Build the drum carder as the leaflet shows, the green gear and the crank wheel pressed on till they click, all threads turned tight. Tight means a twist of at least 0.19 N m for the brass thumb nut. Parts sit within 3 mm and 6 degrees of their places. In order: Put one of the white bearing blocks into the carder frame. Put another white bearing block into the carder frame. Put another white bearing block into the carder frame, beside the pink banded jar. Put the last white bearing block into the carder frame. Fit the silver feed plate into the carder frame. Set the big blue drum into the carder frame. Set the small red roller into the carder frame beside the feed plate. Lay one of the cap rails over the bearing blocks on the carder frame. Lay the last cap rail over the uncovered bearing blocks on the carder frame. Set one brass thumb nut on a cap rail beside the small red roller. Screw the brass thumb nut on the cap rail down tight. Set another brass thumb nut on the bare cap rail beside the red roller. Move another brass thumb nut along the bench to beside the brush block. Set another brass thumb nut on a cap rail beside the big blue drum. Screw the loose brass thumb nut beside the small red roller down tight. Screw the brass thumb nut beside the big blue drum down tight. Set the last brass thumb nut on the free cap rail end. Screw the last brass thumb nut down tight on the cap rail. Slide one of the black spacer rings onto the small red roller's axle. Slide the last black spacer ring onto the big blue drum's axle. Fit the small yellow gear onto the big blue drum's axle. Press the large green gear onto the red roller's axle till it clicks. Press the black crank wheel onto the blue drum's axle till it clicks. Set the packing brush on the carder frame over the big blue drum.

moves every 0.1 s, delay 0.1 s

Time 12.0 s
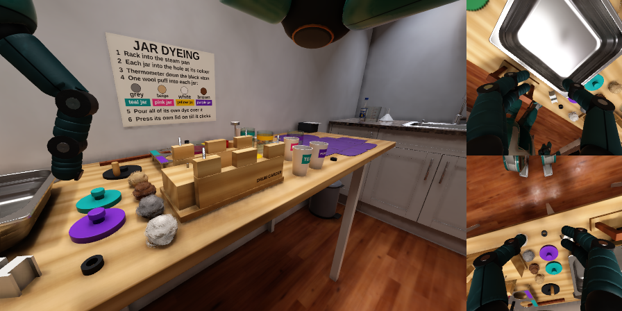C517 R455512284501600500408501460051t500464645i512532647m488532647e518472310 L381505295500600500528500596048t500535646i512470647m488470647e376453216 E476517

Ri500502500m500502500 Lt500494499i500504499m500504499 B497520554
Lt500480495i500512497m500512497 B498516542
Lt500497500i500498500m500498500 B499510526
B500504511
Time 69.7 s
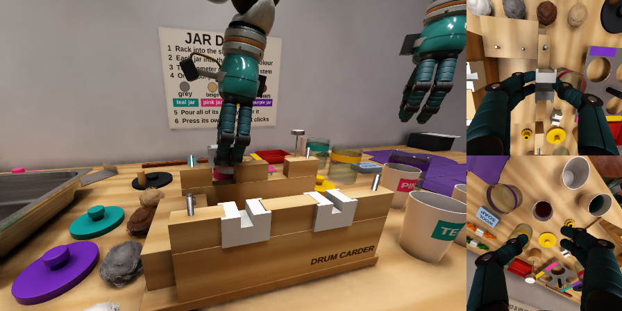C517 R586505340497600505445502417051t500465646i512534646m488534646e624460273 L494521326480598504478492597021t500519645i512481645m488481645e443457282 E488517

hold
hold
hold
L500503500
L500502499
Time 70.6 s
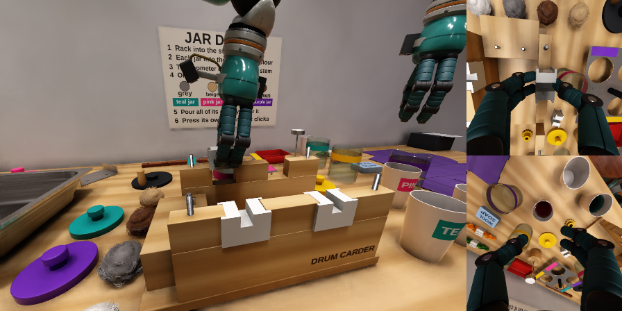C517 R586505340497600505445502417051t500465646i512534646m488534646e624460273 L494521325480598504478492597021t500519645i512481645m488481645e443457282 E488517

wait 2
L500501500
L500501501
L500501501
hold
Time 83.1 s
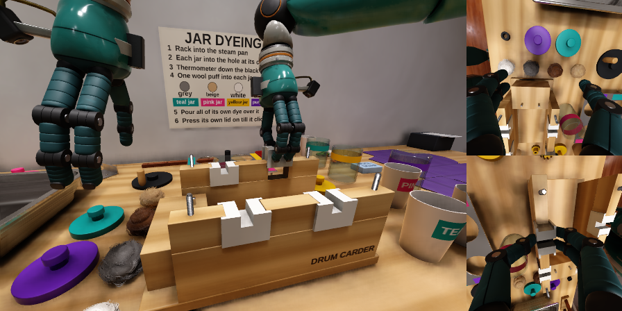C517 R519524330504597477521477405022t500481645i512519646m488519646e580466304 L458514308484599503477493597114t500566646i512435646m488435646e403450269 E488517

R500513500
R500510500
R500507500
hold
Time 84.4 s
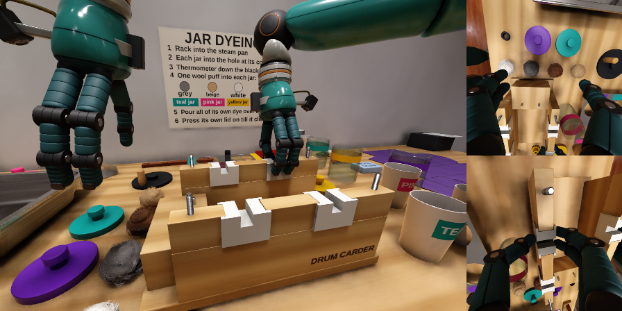C517 R519526331504597477521477405029t500477645i512523646m488523646e580467304 L458514308484599503477494597114t500566646i512435646m488435646e403450269 E488517

R501471501500502500500t500495500
R504466499500504499500
R507466498501507499500
R510469497501510498500
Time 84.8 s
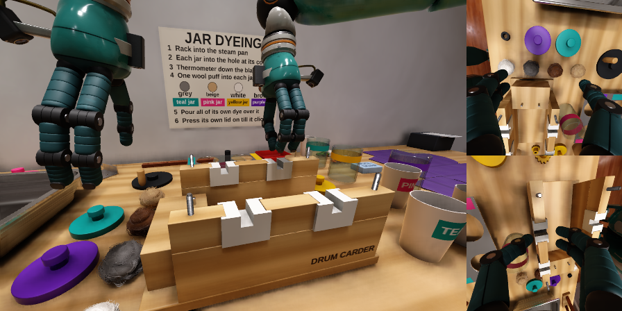C517 R520514331504597478515478404036t500473645i512526646m488526646e581461303 L458514308484599503477493597114t500566646i512435646m488435646e403450269 E488517

R518481493501518496500
R523491492502523495500e524488490
R517498494502516496500
hold
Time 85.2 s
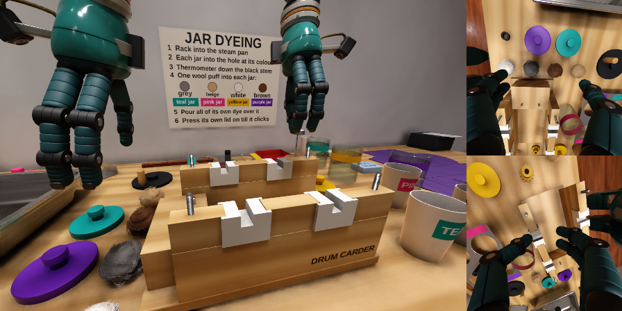C517 R528509328504598480488480403037t500473645i512526646m488527646e589456299 L458514308484599503477493597114t500566646i512435646m488435646e402450269 E488517

R500500500500501500500
R499500501
hold
B500502502
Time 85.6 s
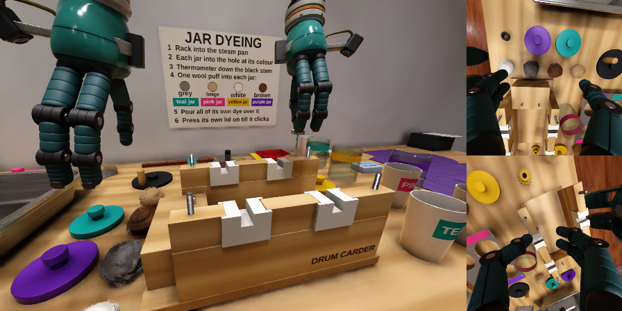C517 R528509328504598480487480403037t500473645i512526646m488527646e589456299 L458514308484599503477493597114t500566646i512435646m488435646e403450269 E488517

B499506506
B498510511
B498515516
B498519520
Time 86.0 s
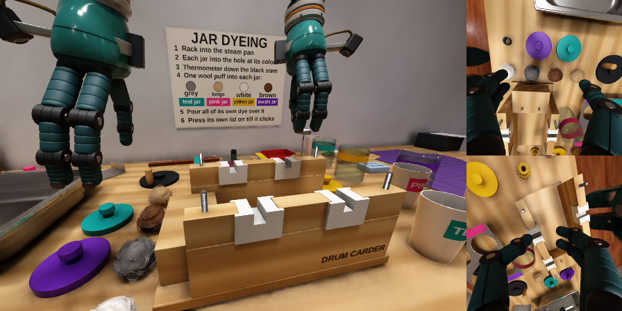C517 R528509328504598480487480403037t500473645i512526646m488527646e590456299 L458514308484599503477493597114t500566646i512435646m488435646e404450270 E488517

B497523523
B496526527
B495528530
B495531533
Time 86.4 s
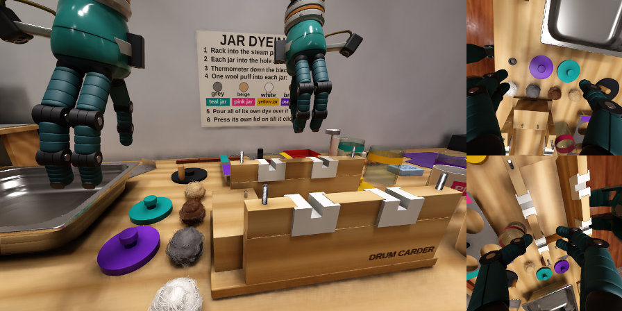C517 R528509328504598479487480403037t500473645i512526646m488527646e589456299 L458514308484599503477493597114t500566646i512435646m488435646e402450269 E488517

B494533535
B494535537
B494537539
B494538540
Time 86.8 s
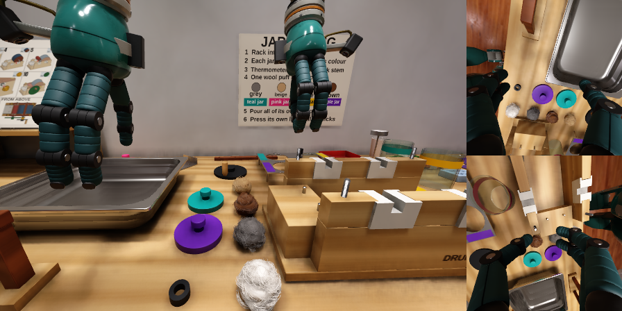C517 R528509328504598480487480403037t500473645i512526646m488527646e592456299 L458514308484599503477493597114t500566646i512435646m488435646e405450271 E488517

B494538540
B494538540
B493538540
B493536539
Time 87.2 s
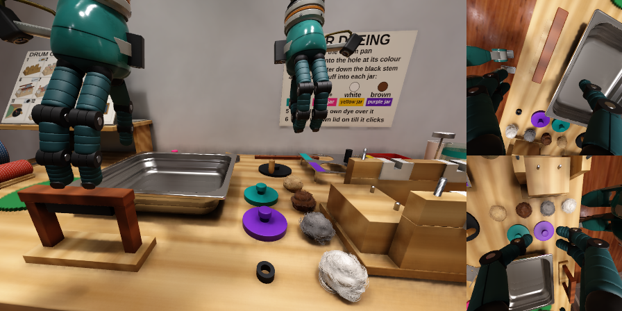C517 R528509328504598479487480403037t500473645i512526646m488527646e589456299 L458514308484599503477493597114t500566646i512435646m488435646e402450269 E488517

B494535537
B495533535
B495530532
B496528529
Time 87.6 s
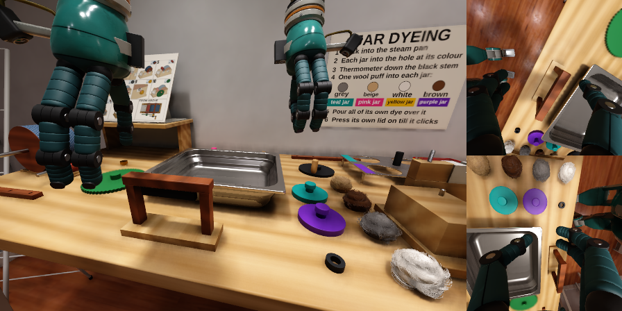C517 R528509328504598480487480403037t500473645i512526646m488527646e589456299 L458514308484599503477493597114t500566646i512435646m488435646e403450269 E488517

B496525526
B497521522
B498517518
B498513514
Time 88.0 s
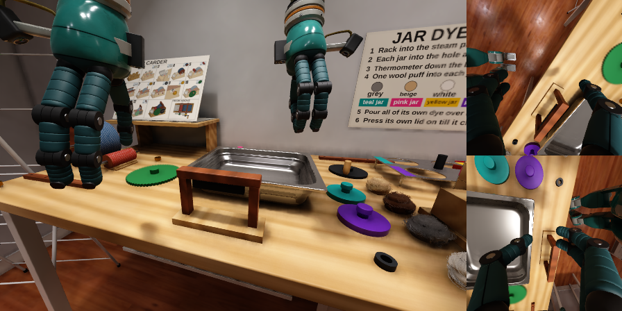C517 R528508328504598480487480403037t500473645i512526646m488527646e590456299 L458514308484599503477493597114t500566646i512435646m488435646e404450270 E488517

B498509510
B499505505
B503502504
B513501510
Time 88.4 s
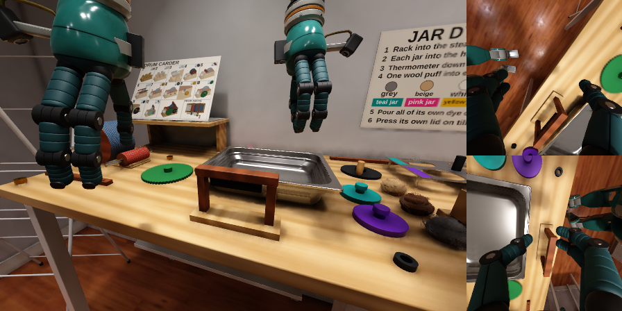C517 R528508328504598480487481403037t500473645i512526646m488527646e589456299 L458514308484599503477493597114t500566646i512435646m488435646e403450270 E488517

B525503522
B538506534
B548509542
B557511549
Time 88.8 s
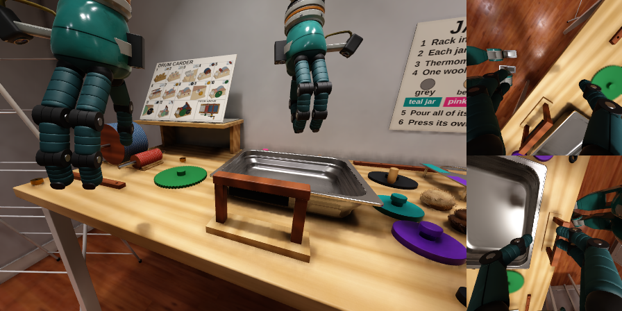C517 R528509328504598480487480403037t500473645i512526646m488527646e589456300 L458514308484599503477493597114t500566646i512435646m488435646e402450270 E488517

B561512553
B562512555
B560511553
B555510549
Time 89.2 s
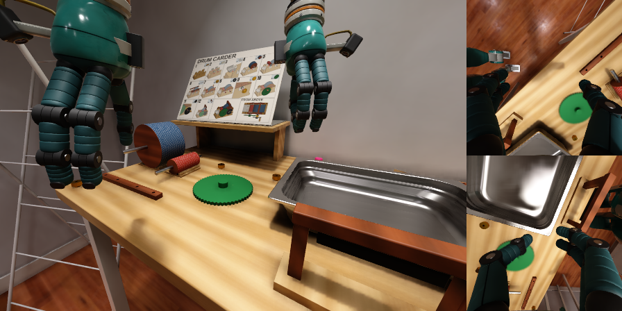C517 R528509328504598479487480403037t500473645i512526646m488527646e591456294 L458514308484599503477494597114t500566646i512435646m488435646e405450268 E488517

B547508542
B537506533
B525504522
B512502511
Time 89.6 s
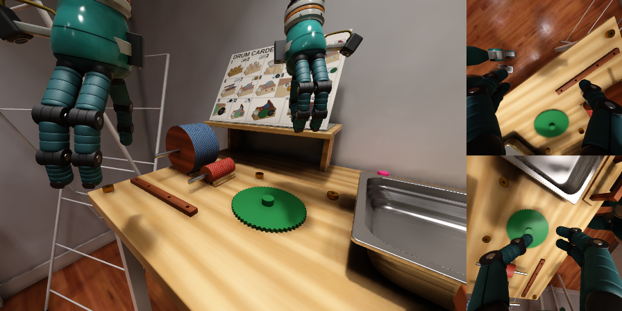C517 R528509328504598479487480403037t500473645i512526646m488527646e589456298 L458514308484599503477494597114t500566646i512435646m488435646e403450268 E488517

hold
hold
hold
hold
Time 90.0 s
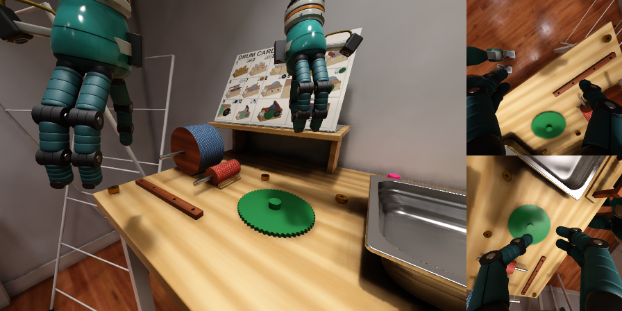C517 R528508328504598480487480403037t500473645i512526646m488527646e589456300 L458514308484599503477493597114t500566646i512435646m488435646e402450270 E488517

hold
hold
hold
hold
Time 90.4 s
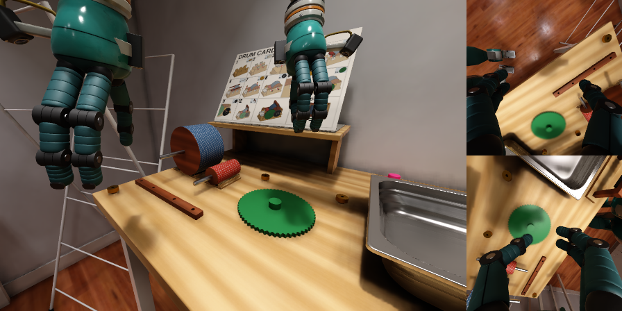C517 R528508328504598480487480403037t500473645i512526646m488527646e589456299 L458514308484599503477493597114t500566646i512435646m488435646e403450269 E488517

hold
E499500
E487500
E461500
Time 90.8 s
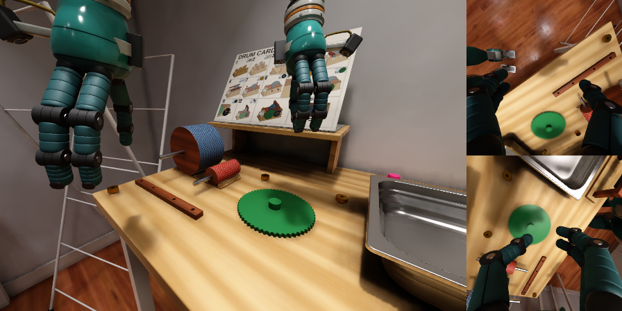C517 R525509329504598480490480402037t500473645i512526646m488527646e587456302 L456514307484599502475493596114t500566646i512435646m488435646e402450267 E487517

E428500
E401500
E392500
E404500
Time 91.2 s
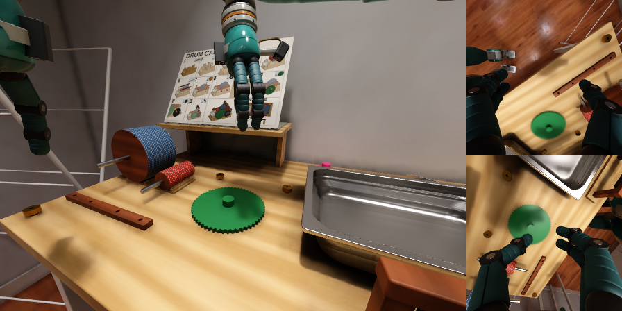C517 R492509333511598482523480405037t500473645i512526646m488527646e559456328 L433514289484599497444493582114t500566646i512435646m488435646e396450233 E467517

E435500
hold
hold
hold
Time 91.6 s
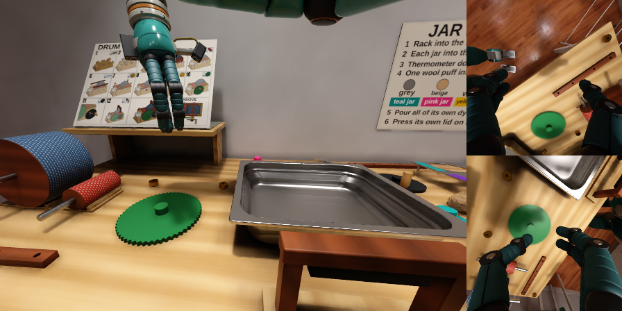C517 R470509329514598485544480412037t500473645i512526646m488527646e536456339 L423514273485599493427493568114t500566646i512435646m488435646e398450210 E454517

hold
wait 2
R512501508503515498500t500496500i500503500m500503500
R523503515505530497500t500488500i500512500m500512500
R529503518506536497500t500480500i500520500m500520500
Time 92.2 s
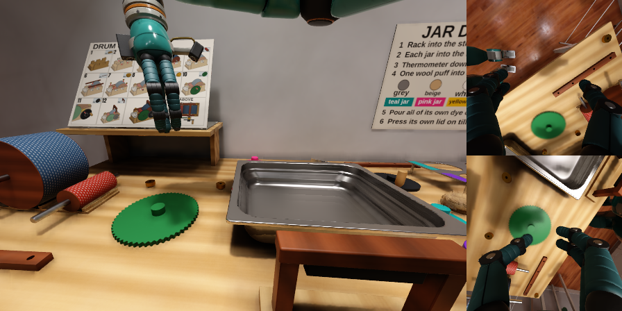C517 R473509331514598486530482406040t500471645i512528646m488528646e541455340 L422514273485599493427493568114t500566646i512435646m488435646e398450210 E454517

R529504518505536496500t500475500i500526500m500525500
R528504518505537496500t500473500i500528500m500528500e529494500
R527504518505537496500t500480500e529493499
R527502518505536497500
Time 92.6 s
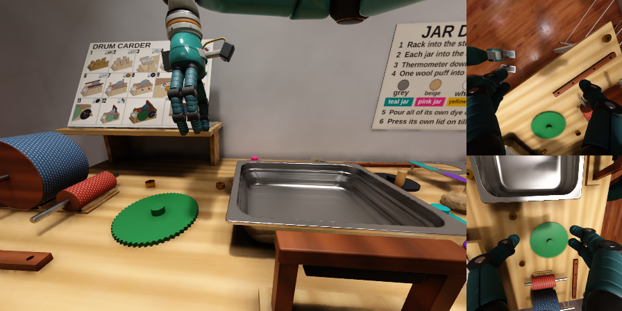C517 R485511339512598487476491403097t500443646i512557647m488556647e554453340 L422514273485599493427493568114t500566646i512435646m488435646e398450210 E454517

R528504518505536497500
R528502519505536497500
R528503518505536497500i500501500
R528504518505536497500
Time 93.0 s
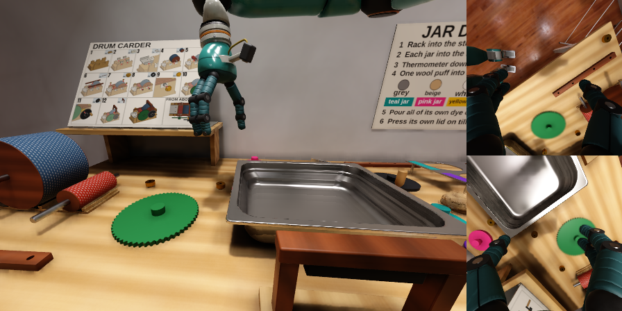C517 R499512347510599490425500434111t500435645i512563647m488563647e566452339 L422514273485599493427493568114t500566646i512435646m488435646e398450210 E454517

R528503518504537497500
R527503518504537498500e523495493
R527503518504536498500e522494492
R528503518504536498500
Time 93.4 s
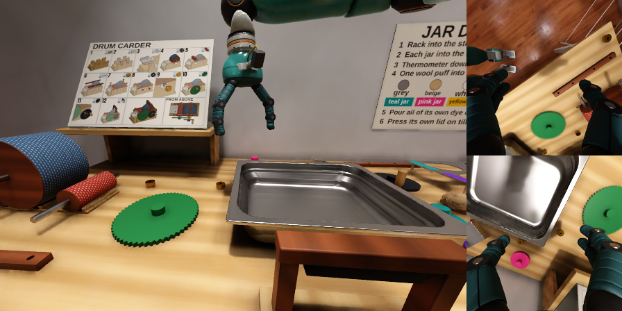C517 R510513355508599491402507483112t500435645i512564647m488563647e577451336 L422514273485599493427494568114t500566646i512435646m488435646e398450210 E454517

R528503518504536498500
R528504518504537498500
R527503518504537498500
R527503518503536499500
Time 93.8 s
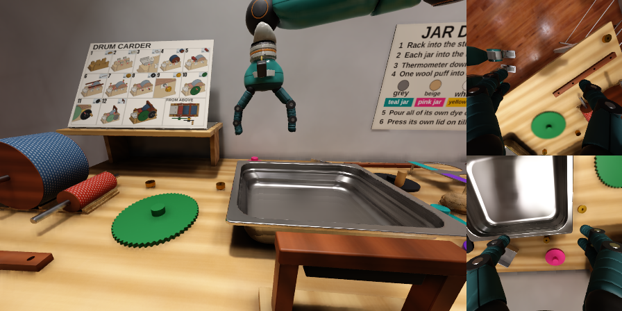C517 R523515363507600493407509537112t500435645i512564647m488563647e585451332 L422514273485599493427493568114t500566646i512435646m488435646e398450210 E454517

R528503518503536499500
R528504518503536499500
R528503519503537499500
R528503518503537500500
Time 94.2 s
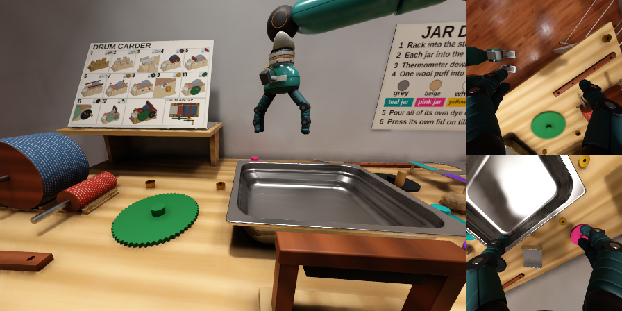C517 R533516370505600495435508575112t500435645i512564647m488563647e592450329 L422514273485599493427493568114t500566646i512435646m488435646e398450210 E454517

R528503518503537500500
R528503518503537500500
R527503518503536500500
R527503518502536500500
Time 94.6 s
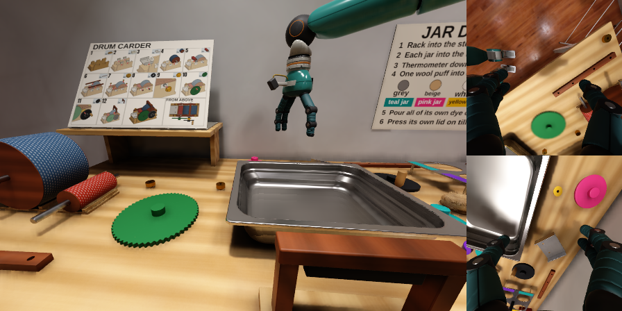C517 R545517377503600497484503599112t500435645i512564647m488563647e597450326 L422514273485599493427493568114t500566646i512435646m488435646e398450210 E454517

R528504518502536500500
R527505519502536500500
R526507518502536501500
R523511518502534501500
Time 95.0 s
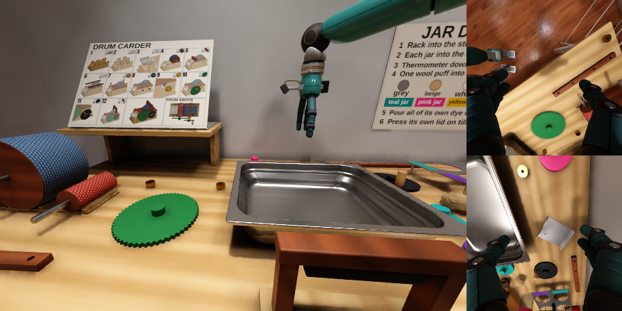C517 R557519385502600499537500593112t500435645i512564647m488563647e599451325 L422514273485599493427493568114t500566646i512435646m488435646e398450210 E454517

R521516517502531501500
R514527514501524501500
R508536511501516500500
R503533506501508500500e491506507
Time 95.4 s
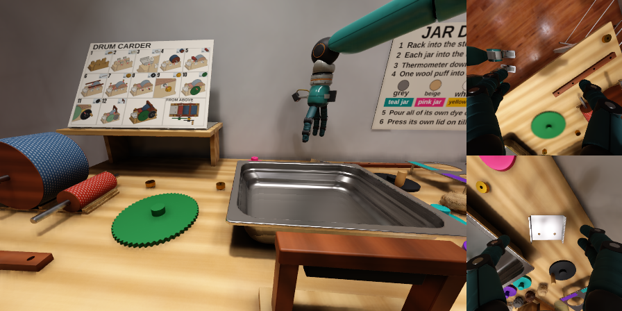C517 R565529392501600500572499570112t500435645i512564647m488563647e597454327 L422514273485599493427493568114t500566646i512435646m488435646e398450210 E454517

R501521502
R500510500
R500506499
hold
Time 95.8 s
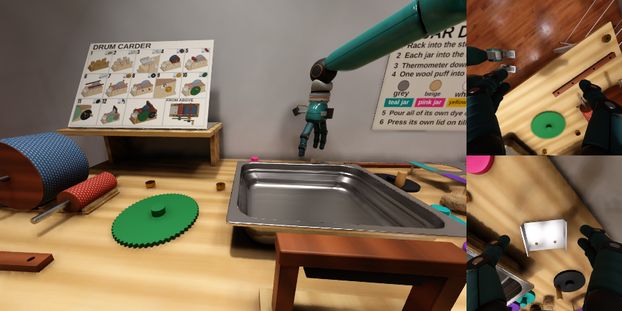C517 R566537393501600501574499567112t500435645i512564647m488563647e596454328 L422515273485599493427493568114t500566646i512435646m488435646e399450210 E454517

hold
hold
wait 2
R502512498500497500500
R504525497500495500500
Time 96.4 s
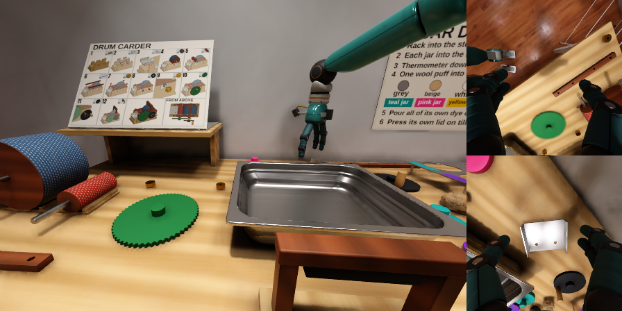C517 R566539392501600501573499568112t500435645i512564647m488563647e596455328 L422515273485599493427493568114t500566646i512435646m488435646e399450210 E454517

R503530497500496500500
R502526499500498500500
R500515500
R500505500
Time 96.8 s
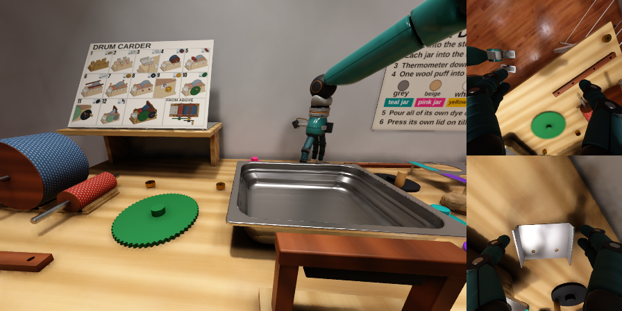C517 R567549391501600501570499571112t500435645i512564647m488563647e594458329 L422515273485599493427493568114t500566646i512435646m488435646e399450210 E454517

hold
hold
Rt500505500i500496500m500496500
Rt500506500i500495500m500495500
Ri500495500m500495500
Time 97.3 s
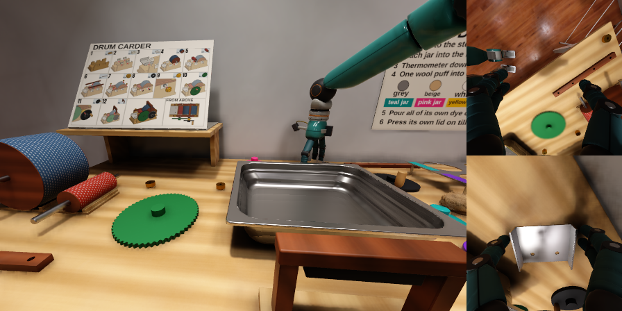C517 R567550391501600501570499571106t500438645i512561647m488561647e594458329 L422515273485599493427493568114t500566646i512435646m488435646e399450210 E454517

Rt500503500i500495500m500495500
Ri500495500m500495500
Rt500502500i500495500m500495500
Rt500503500i500495500m500495500
Rt500499500i500499500m500499500
Rt500512501i500490501m500490501
Rt500527501i500480501m500480501
Rt500538497i500472499m500472499
Rt500537497
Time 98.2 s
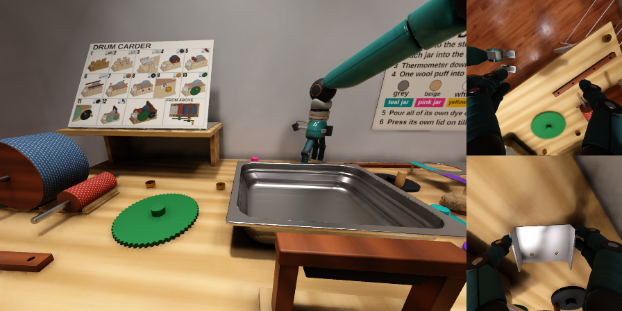C517 R567550391501600501570499571093t500443646i512554647m488554647e594458329 L422515273485599493427493568114t500566646i512435646m488435646e399450210 E454517

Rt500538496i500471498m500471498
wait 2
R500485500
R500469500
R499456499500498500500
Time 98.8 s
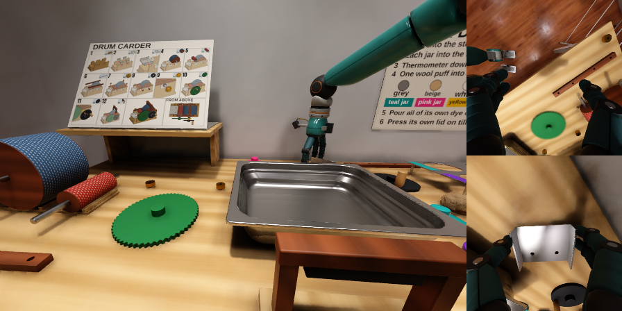C517 R567541391501600501570499571093t500443646i512554647m488554647e596456328 L422515273485599493427493568114t500566646i512435646m488435646e399450210 E454517

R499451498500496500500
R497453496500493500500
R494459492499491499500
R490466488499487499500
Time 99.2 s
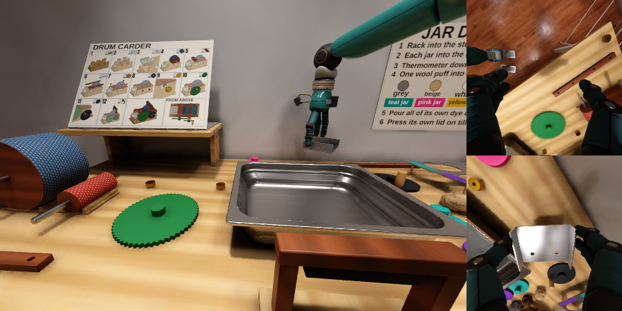C517 R565524390501600501563499577070t500456646i512544647m488544647e600451324 L422515273485599493427493568114t500566646i512435646m488435646e399450210 E454517

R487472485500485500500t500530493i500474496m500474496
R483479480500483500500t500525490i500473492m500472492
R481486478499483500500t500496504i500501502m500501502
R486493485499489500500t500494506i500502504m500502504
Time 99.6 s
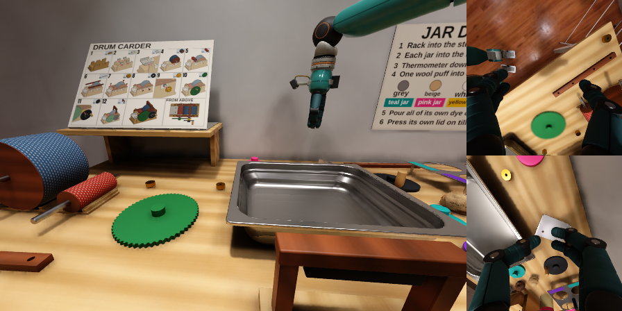C517 R558514382501600501543499590005t500490638i512513642m488512642e602449321 L422515273485599493427493568114t500566646i512435646m488435646e399450210 E454517

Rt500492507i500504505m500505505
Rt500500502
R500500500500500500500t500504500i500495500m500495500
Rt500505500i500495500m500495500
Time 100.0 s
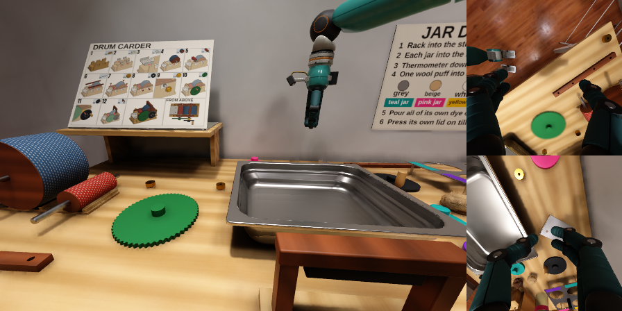C517 R557514380501600501540499592017t500483645i512517647m488517647e602448321 L422515273485599493427493568114t500566646i512435646m488435646e399450210 E454517

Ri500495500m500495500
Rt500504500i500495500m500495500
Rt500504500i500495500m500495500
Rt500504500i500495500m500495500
